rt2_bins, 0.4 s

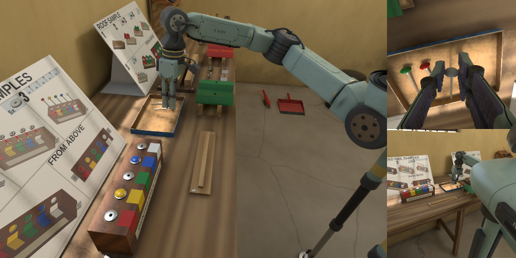R 791 42 69, 3 12 -99, -13 98 12, 19. Base. Camera 438 604 479, 34 -71 -62, -90 -44 1

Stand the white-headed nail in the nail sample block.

0 120 158 161 167 177 70 254 128 128 128
